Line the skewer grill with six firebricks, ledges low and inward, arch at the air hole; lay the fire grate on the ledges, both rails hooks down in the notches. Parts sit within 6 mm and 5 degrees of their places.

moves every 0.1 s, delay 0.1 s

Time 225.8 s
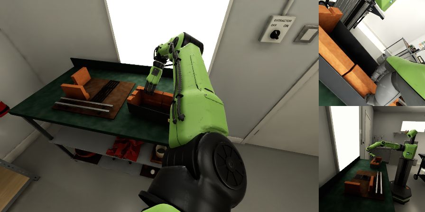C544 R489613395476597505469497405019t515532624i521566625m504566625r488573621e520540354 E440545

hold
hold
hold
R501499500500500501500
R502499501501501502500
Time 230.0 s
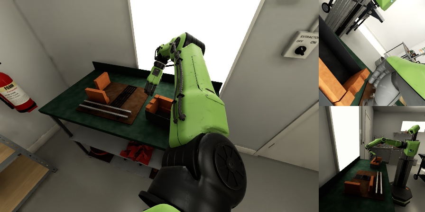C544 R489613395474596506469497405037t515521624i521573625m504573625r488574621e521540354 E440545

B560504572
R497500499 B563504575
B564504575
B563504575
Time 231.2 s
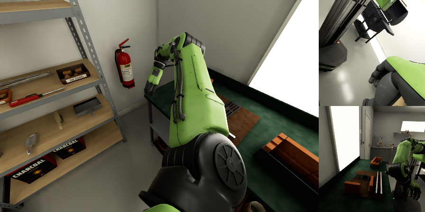C544 R489613395475597505469497405037t515521624i521573625m504573625r488574621e522540353 E440545

B505501494
B512501485
B520500474
B527500462
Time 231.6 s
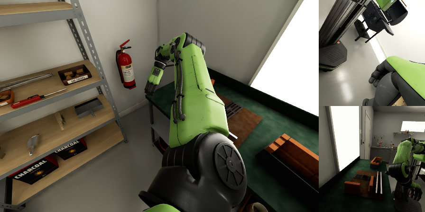C544 R489613396474596506469497405037t515521624i521573625m504573625r488574621e520540355 E440545

R500501501 B534499452
B540499443
B545498435
B549497428
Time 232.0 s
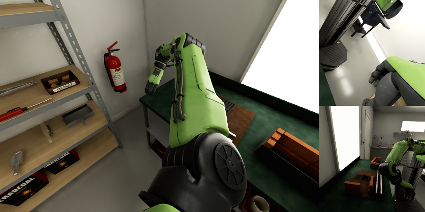C544 R490613396474596506469497405037t515521624i521573625m504573625r488574621e521541354 E440545

B554496423
R501500501 B557495420
B559495418
B561495417
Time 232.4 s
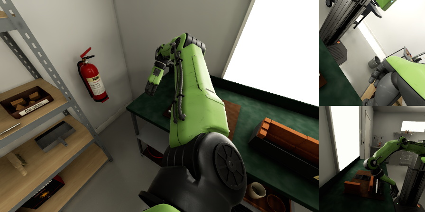C544 R490613396474596506469497405037t515521624i521573625m504573626r488574621e522541354 E440545

B562494416
B561494416
B560494421
B558495426
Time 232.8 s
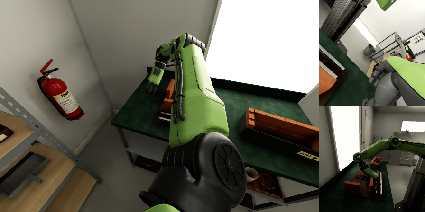C544 R490613396474597506469497405037t515521624i521573625m504573626r488574621e522541354 E440545

B555495430
B551496434
B547496441
B542497448
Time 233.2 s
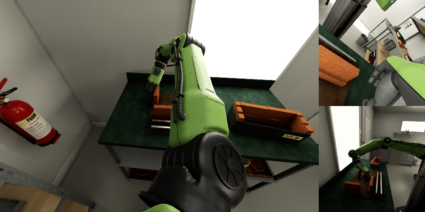C544 R490613396474596506469497405037t515521624i521573625m504573626r488574621e522541354 E440545

R500500499 B535497456
R499500499 B528498465
B522498474
B515498483
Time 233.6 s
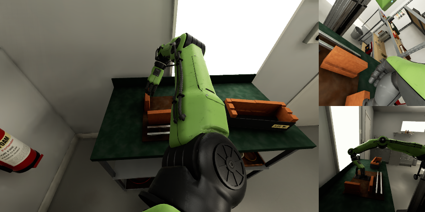C544 R490613395474596505469497405037t515521624i521573625m504573626r488574621e522540353 E440545

R499499499 B507498491
R499499499
hold
hold
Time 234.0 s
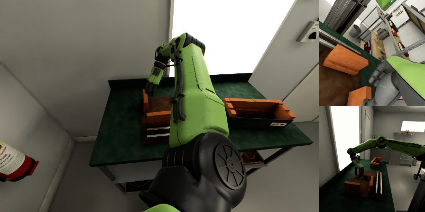C544 R489613395474596505469497405037t515521624i521573625m504573626r488574621e522540354 E440545

hold
hold
hold
hold
